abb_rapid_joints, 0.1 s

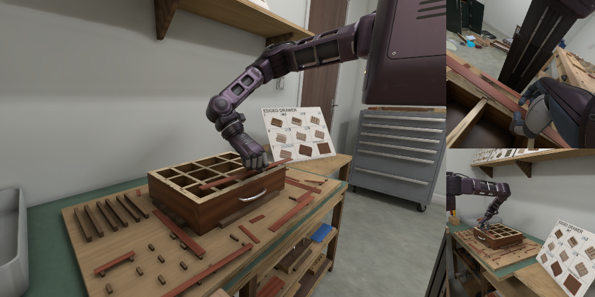R joints 87 12 -123 88 127 -74 -103, 346 -28 119, -5 -22 -97, -98 20 1, 8, tips 14 23 91, 15 49 93, 5 38 53, -9 35 47, -18 35 42. Torso joints 733. Base. Camera 105 458 322, 57 -78 -25, -81 -59 0
MoveAbsJ [87.2,12.3,-122.5,88.3,126.7,-74.5,-103.2], vmax, fine, tool0;
g_MoveTo 7.7;
Set_thumb [14.1,22.9,91.4];
Set_index [15.1,48.7,92.9];
Set_middle [5.2,37.6,52.7];
Set_ring [-8.6,35.3,47.0];
Set_little [-18.4,35.2,42.5];
Set_torso [732.9];
Set_base [0.0,0.0,0.0];

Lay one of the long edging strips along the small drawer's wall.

MoveAbsJ [86.3,6.8,-123.2,84.4,126.9,-76.0,-106.4], vmax, fine, tool0;
g_MoveTo 0.0;
Set_thumb [13.5,25.8,88.7];
Set_index [16.7,42.0,89.4];
Set_ring [-8.7,35.5,47.0];
Set_little [-18.1,35.2,42.3];
Set_torso [734.1];
